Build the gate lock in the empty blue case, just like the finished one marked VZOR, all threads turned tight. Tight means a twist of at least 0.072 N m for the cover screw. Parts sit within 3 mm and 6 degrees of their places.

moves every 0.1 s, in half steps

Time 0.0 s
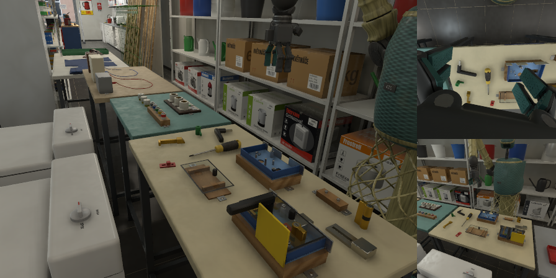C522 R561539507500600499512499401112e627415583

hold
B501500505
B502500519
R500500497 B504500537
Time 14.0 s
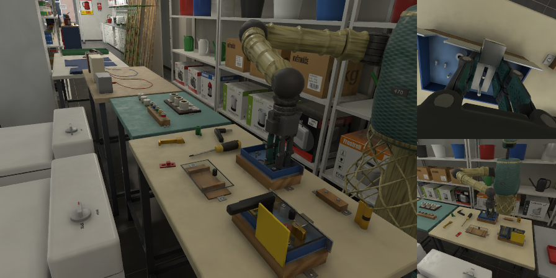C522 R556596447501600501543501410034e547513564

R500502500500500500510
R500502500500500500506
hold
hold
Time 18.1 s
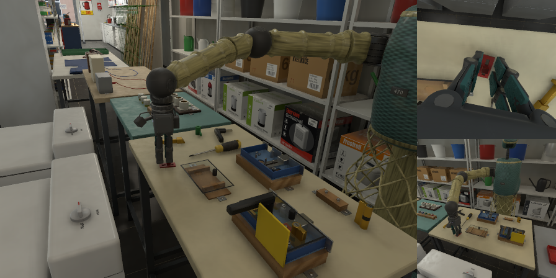C522 R468601455500600500476500597024e548519543

R500528500
R501512501
hold
hold
R501500499500500500476
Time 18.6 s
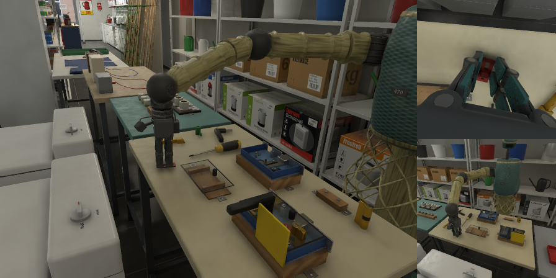C522 R468603455500600500476500597024e548521542

hold
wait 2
R500498500
hold
hold
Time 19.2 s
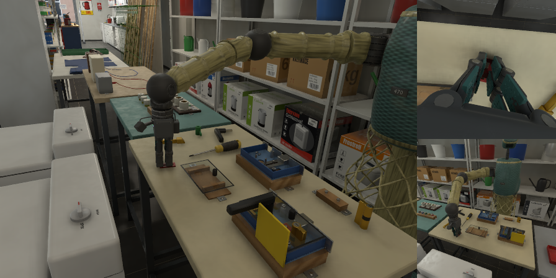C522 R468603455500600500476500597013e548521542

R503482500500498500500
R508460497500492500500
R527428496500470500500
R548410494500448500500
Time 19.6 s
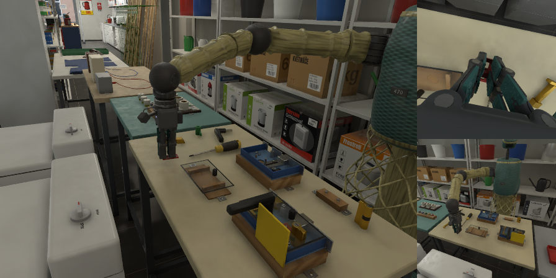C522 R472593455500600500462500592013e547516545

R565422492500428500500
R578450490501414499500
R581476487501408499500
R581488487501406499500
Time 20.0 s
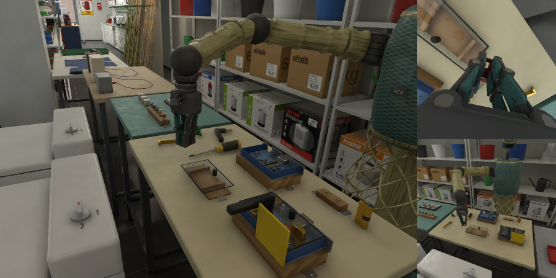C522 R488583453499600500415499552013e547508555

R583496490501406499500
R583498487500406497500e500502531
R582500489500408497500e497510523
R582502489501408499500
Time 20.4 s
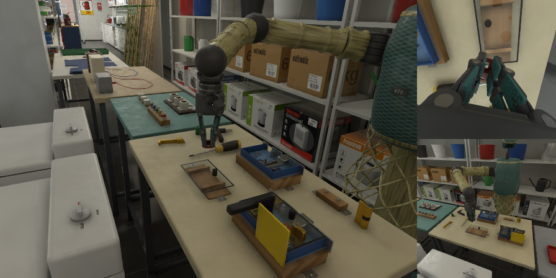C522 R503582451500600500400500494013e547507562

R582502489501406499500
R582498489501406499500
R582500489501408499500
R582500489501408499500
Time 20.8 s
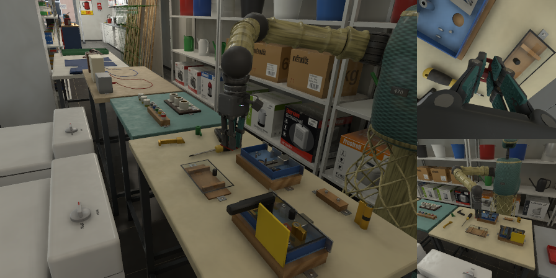C522 R520583449500600500427500432013e547507565

R582500489501408499500
R582500489501408499500e499510501
R582500489501408499500
R579500489501410499500
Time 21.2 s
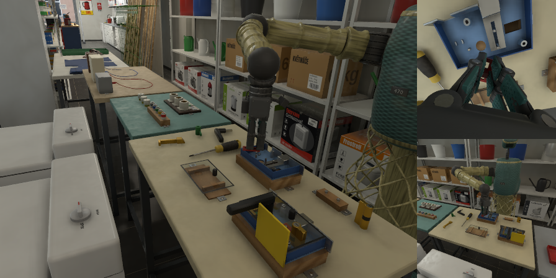C522 R538583447500600501487501401013e547508565

R574502489500416500500
R564506490500426500500
R545512494501450499500
R525516497501472499500
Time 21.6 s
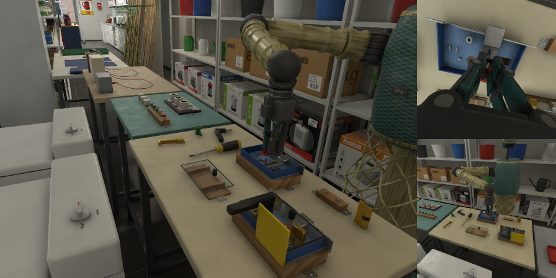C522 R552585445500600501541501409013e547508564

R510512499499488499500
hold
R500500500500500500500
hold
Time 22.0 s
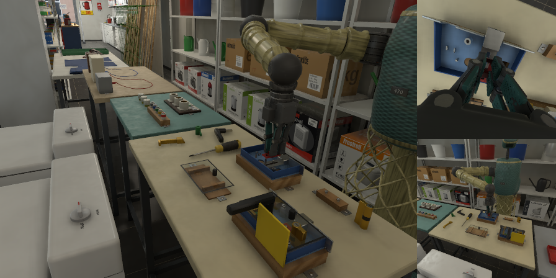C522 R552586445500600501544501410013e547509564

hold
R500502500
R499506501
R497506500
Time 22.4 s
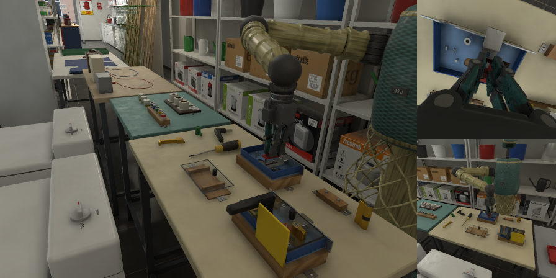C522 R552587445500600501544501410013e547509563

R499504499
R501504499
hold
R500502500
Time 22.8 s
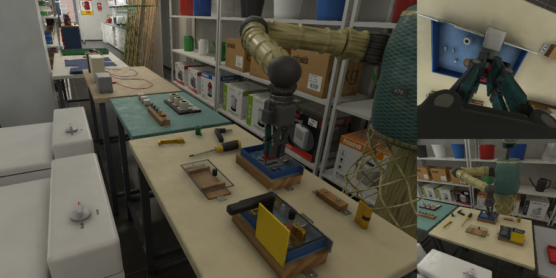C522 R552587445500600501544501410013e547510563

R500504500
R500506500e499512501
R500508500
R500508500
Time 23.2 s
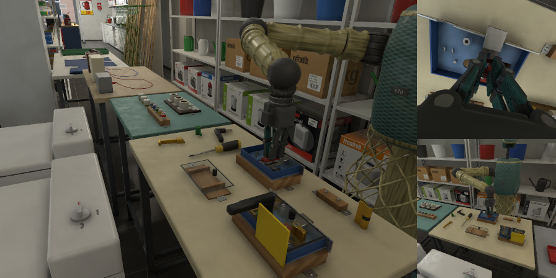C522 R552589445500600501544501410013e547511563

R501508499
R501508499
R500506500
R500504500
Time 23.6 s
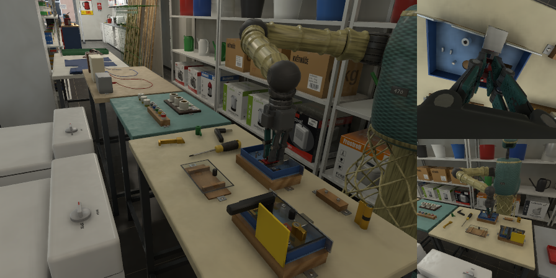C522 R552591445500600501544501410013e547512563

hold
R501504499
R501506499
R500508500
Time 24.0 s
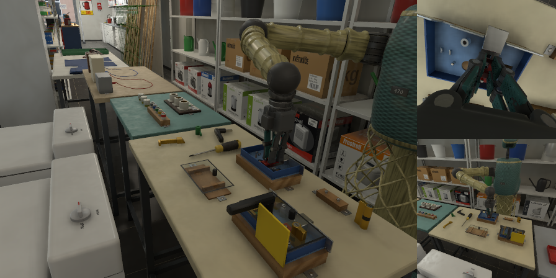C522 R552592445500600501544501410013e547513563

R500506500
R500506500
R501504499
R503504500
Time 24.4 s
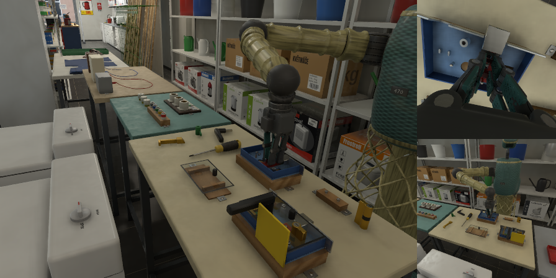C522 R552593445500600501544501410013e546513563

hold
hold
R500502500
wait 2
R500502500500500500510
R500502500500500500508
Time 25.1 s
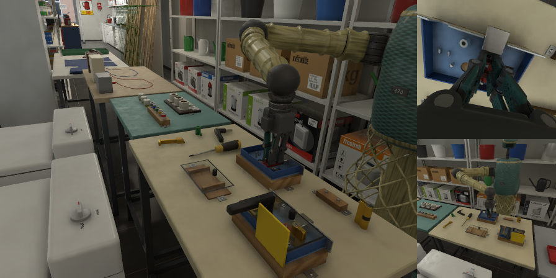C522 R552593445500600501544501410013e546513563

hold
hold
hold
hold
R500484500
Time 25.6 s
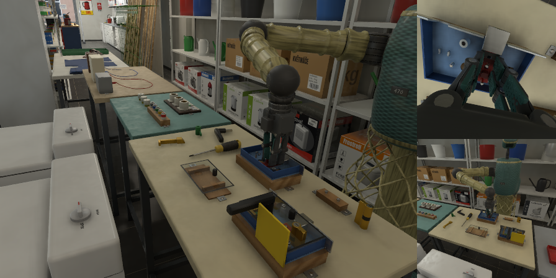C522 R552593445500600501544501410021e546514563

R496466501
R470452518500502503500
R442454538499506504525
R415468556499508504500
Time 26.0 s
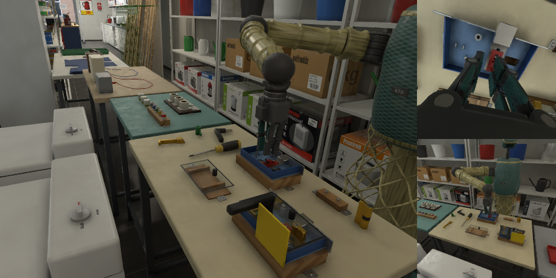C522 R546585449499600500542501409023e547509568

R401486568497508506500e506504568
R395498570497508506500
R394500569497508506500
R394498569499508507500
